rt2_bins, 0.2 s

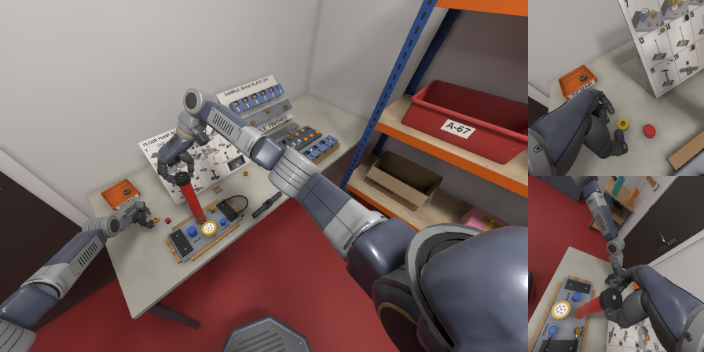R 583 94 1046, -3 1 -100, -11 99 1, 36, tips 15 22 124, 24 73 125, 6 73 125, -10 43 56, -22 42 50. L 647 287 783, 8 -33 -94, -97 -24 0, 20, tips 17 -22 106, 17 -71 107, 7 -43 74, -10 -40 66, -21 -39 60. Base. Camera 111 -23 1499, 64 -21 -74, -31 -95 0

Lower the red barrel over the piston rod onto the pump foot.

0 127 128 125 128 128 128 198 128 128 128 128 128 128 128 128 128 128 128 128 128 128 128 128 128 128 128 128 128 203 128 128 128 128 128 128 128 128 128 128 128 128 128 128 128 128 128 128
